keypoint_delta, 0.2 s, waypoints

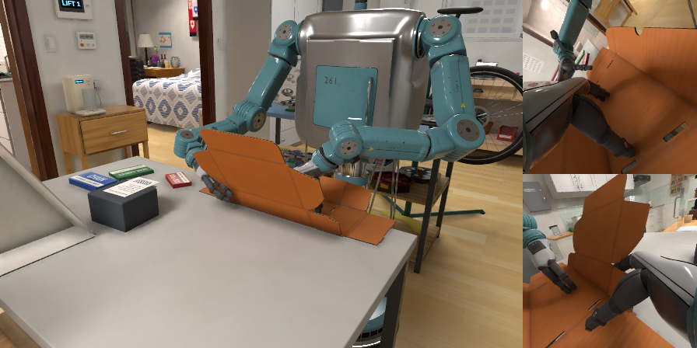R -74 375 927, 81 55 -17, -15 -8 -99, 96, tips 15 -12 123, 20 105 124, 4 106 125. L 96 401 865, -12 98 -14, 81 2 -59, 96, tips 15 13 122, 21 -106 124, 4 -107 125. Base. Camera 415, 0 34 94, 100 -1 0

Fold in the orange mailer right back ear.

R515495508484524497504495499t500500500i503498501m500500500 L501512501498500504508502497t501495501i500501500m501501501 B500500500
